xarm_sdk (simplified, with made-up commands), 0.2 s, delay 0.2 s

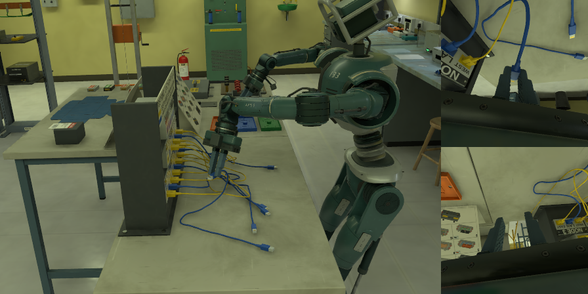R 421 -369 1055, 56 15 -81, -26 97 0, 35. L 532 305 1030, 27 37 -89, -81 59 -1, 13. Base. Camera 495 1583 1615, 1 -93 -37, -100 0 -3
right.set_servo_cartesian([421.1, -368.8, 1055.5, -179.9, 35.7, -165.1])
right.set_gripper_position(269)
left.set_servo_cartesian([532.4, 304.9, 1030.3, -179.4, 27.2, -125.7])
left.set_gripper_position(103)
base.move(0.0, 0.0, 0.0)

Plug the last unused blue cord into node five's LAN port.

right.set_servo_cartesian([421.0, -368.8, 1055.4, -179.9, 35.7, -165.1])
left.set_servo_cartesian([561.0, 235.8, 1050.9, -179.5, 27.4, -154.8])
left.set_gripper_position(0)
base.move(0.2, 0.0, 0.0)
